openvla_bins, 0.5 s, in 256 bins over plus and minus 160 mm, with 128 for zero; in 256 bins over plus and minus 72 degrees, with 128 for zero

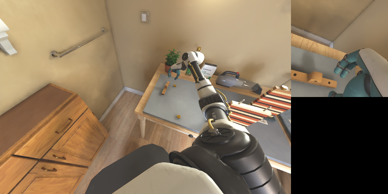R 222 -163 789, -1 63 78, -74 -53 42, 35, tips 15 22 124, 24 72 125, 6 72 125, -10 40 66, -21 39 59. Base. Head -29 49. Camera 666, 2 -63 -78

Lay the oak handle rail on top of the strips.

107 151 153 128 114 111 92 128 128 128 128 128 128 128 128 128 128 128 128 128 128 128 128 128 128 128 128
